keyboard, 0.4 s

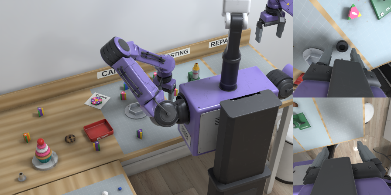R 517 1069 1644, 0 100 0, 94 0 33, 94. L 53 1334 1531, 0 100 0, 88 0 -47, 59. Base. Camera 1377, -1 65 76, 100 2 0

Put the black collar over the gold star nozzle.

L> f19
